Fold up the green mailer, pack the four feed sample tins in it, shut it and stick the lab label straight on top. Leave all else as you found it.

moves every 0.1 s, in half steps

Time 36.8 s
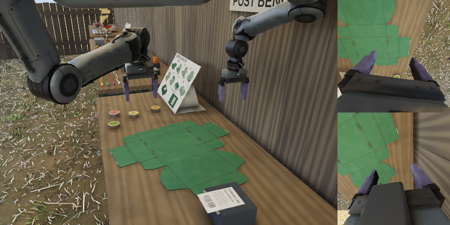C524 R559603508500600500596500529094e592507450 L465588476500600500404500471094e424547396

hold
L502500501
L504496508506504502500
L510488520514510505500
L516480532522516507500
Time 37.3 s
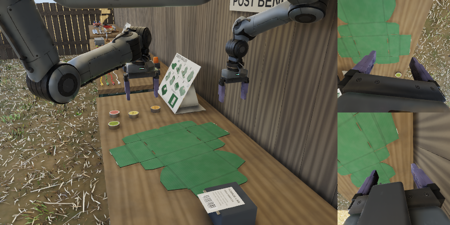C524 R559603508500600500596500529094e592507450 L466588477499600503404500474094e423546398

L527472541530522507500
L539468545536528509500
L550466543540534510500
L563466533542542507500
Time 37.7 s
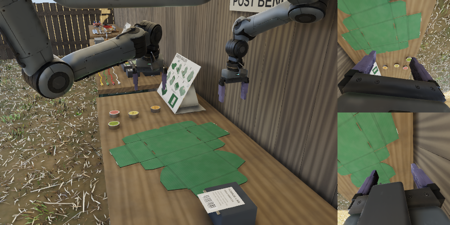C524 R559603508500600500596500529094e592507450 L475580487495595531400496495094e417544405

L571474516541550506500e454482538
L575488494538554506500e446476544
L570508470531560506500e443470545
L558532444520564507500e443466542
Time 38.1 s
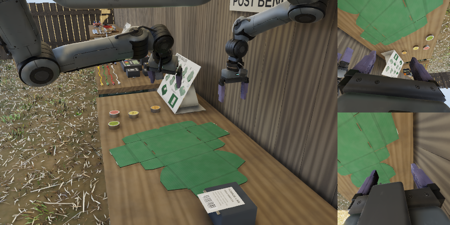C524 R558603509500600500596500529094e592507450 L489577488506583555405489528094e405539415

L535558421508564509500e441462541
L505580401497562510500e441458538
L470596387486556515500e442456534
L434602382477550520500e443454529
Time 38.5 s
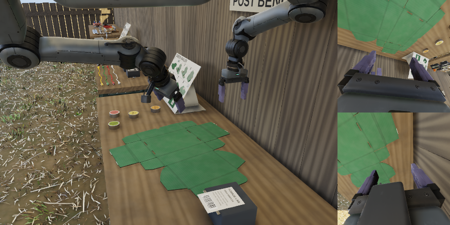C524 R559603508500600500596500529094e592507450 L492594466526584548432480571094e392529424

L401602382472542524500e445454526
L376592386468534526500e447454523
L361578395467526527500e454456518
L362560408467518527500e461458515
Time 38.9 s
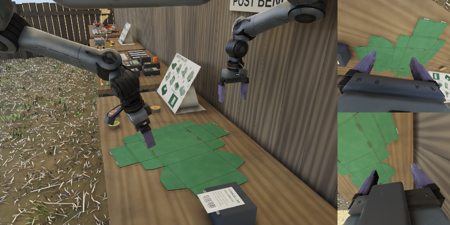C524 R558603508500600500596500529094e592507449 L467614441519596522457488590094e381519429

L369542421469512527500e470464513
L386528436475508523500e476470509
L411516452481504518500e482478507
L442508471488502513500e489486504
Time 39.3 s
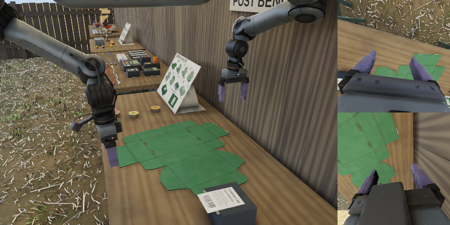C524 R558603508500600500596500529094e592507450 L442621427503600503464498593094e374512430

L472504487492502507500e498494503
hold
hold
hold
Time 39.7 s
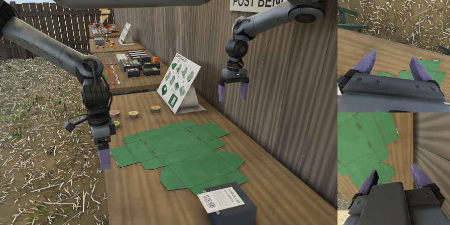C524 R559603508500600500596500529094e592507450 L438621425500600500465500594094e374511431

hold
hold
R494504498
R480514493498498503500
R459528484494496505500 L498500499
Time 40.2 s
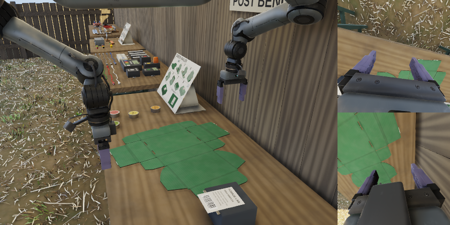C524 R556606507499600499596502530094e592508450 L438621425500600500465500594094e374511431

R437542477492492507500e469524517
R415552470491488508500e460526523
R395560463491486508500e447534523
R375564453490482510500e435540526 L500500500
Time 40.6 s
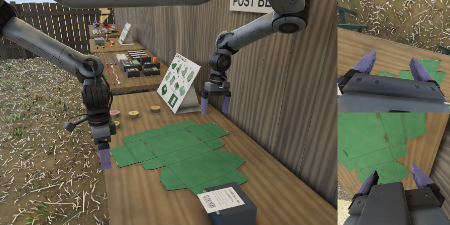C524 R539616501494600492593508537094e583514454 L438621425500600500465500594094e374511431

R363564446488478509500e424540530
R358560442488474509500e412538533
R354552441491472508500e403532532
R355546440495468506500e396524531
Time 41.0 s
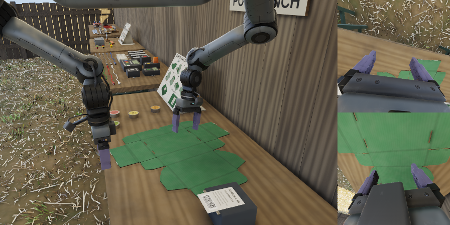C524 R504630487490598482581519555094e563523461 L438621425500600500465500594094e374511431

R361540442499464504500e391516530
R372532448503462502500e389508526
R386522458506462499500e390500522
R399516471508464499500e393494519
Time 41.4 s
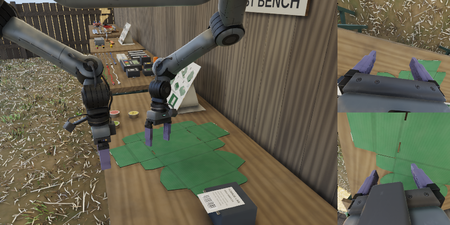C524 R479636477494598481565518574094e539525467 L438621425500600500465500594094e374511431

R409512481511464498500e398488513
R420506492514466498500e408482508
R433500502516468499500e421480505
R444498508516472499500e430480502
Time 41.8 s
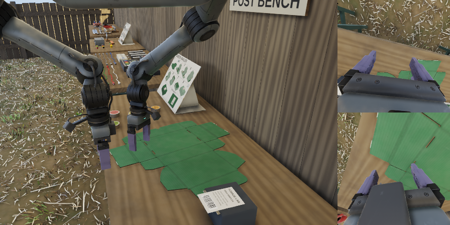C524 R461638475498600490543509590094e518521469 L438621425500600500465500594094e374511431

R453496512514478498500e440480500
R463494512511482498500e454484498
R474494511508486499500e470488497
R488498506506492499500e483494499
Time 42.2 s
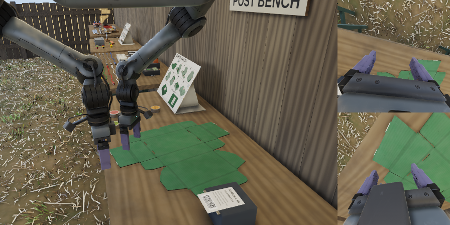C524 R452637478500600500529500596094e507518469 L438621425500600500465500594094e374511431

R494500501e493496500
hold
hold
hold
